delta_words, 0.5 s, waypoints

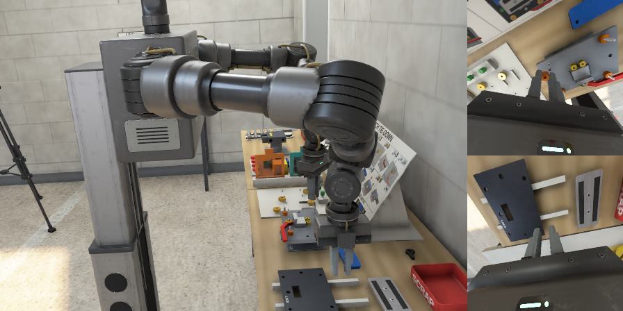R 203 542 792, 0 100 0, 100 0 1, 16. L 212 535 1174, 0 100 0, -64 0 -77, 15. Base. Camera 637, -2 32 95, 100 6 0

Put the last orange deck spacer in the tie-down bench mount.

R up 1 away 1 L right 3 down 2 near 11 tipaway 0 close 15 B500500500
